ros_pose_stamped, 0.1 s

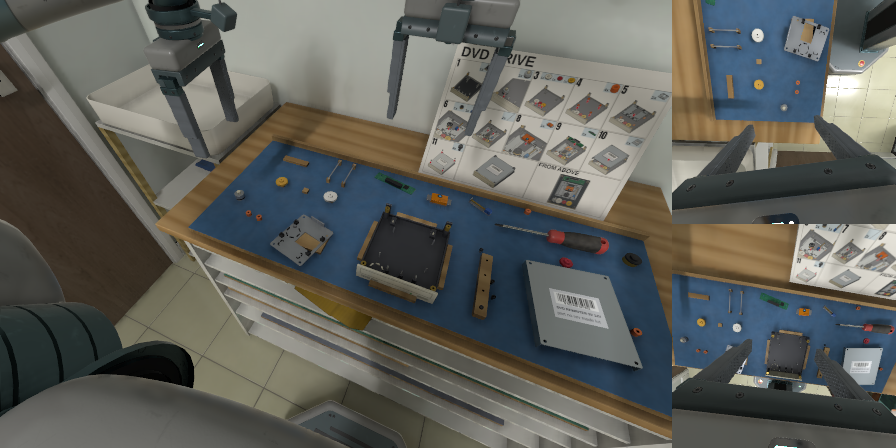R 593 62 253, 0 0 -100, 0 -100 0, 116. L 494 433 191, 0 0 -100, -99 -17 0, 110. Camera 126 33 510, 59 25 -77, 39 -92 0
right_pose: {position: {x: 0.5933, y: 0.0621, z: 0.2526}, orientation: {x: 1.000, y: -0.001, z: -0.001, w: 0.001}}
right_gripper: {position: 0.1162}
left_pose: {position: {x: 0.4936, y: 0.4334, z: 0.1914}, orientation: {x: -0.764, y: 0.645, z: -0.001, w: 0.002}}
left_gripper: {position: 0.1102}

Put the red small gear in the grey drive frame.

right_pose: {position: {x: 0.5928, y: 0.0235, z: 0.2337}, orientation: {x: 1.000, y: -0.010, z: -0.002, w: 0.002}}
right_gripper: {position: 0.0762}
left_pose: {position: {x: 0.4941, y: 0.4332, z: 0.1581}, orientation: {x: -0.744, y: 0.668, z: -0.001, w: 0.001}}
left_gripper: {position: 0.0702}
